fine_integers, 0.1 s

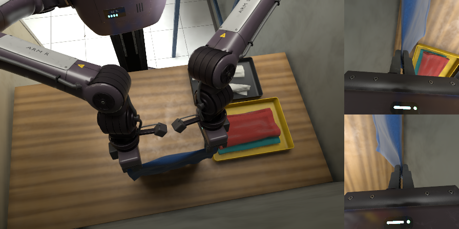R 593 -97 345, 37 -2 -93, 93 -5 37, 4. L 605 118 345, 37 -1 -93, -93 5 -37, 4. Base. Camera 693 -45 1012, -30 13 -94, 30 95 3
59264,-9654,34473,20605,19507,3785,414,60460,11789,34494,-19596,20654,-3965,404,0,0,0

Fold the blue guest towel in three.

59277,-9652,34483,20592,19494,3807,0,60481,11792,34500,-19583,20640,-3988,0,-2,8,-2
